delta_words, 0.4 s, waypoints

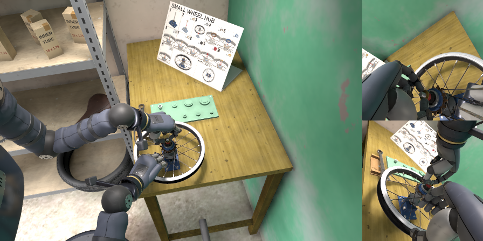R -149 782 434, 13 94 32, 36 -34 87, 40, tips 15 20 124, 21 75 125, 4 74 126, -12 75 122, -27 77 109. L -96 772 547, 4 100 8, -91 7 -41, 6, tips 18 -32 107, 18 -60 109, 7 -45 63, -10 -43 56, -22 -42 51. Base. Camera 897, -5 77 63, 100 6 0

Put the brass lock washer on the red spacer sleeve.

R right 0 open 1t500499500i500500500m500500500r500499500l500500500 L right 0 open 4t500503500i500497500m500500500r500500500l500500500 B500500500
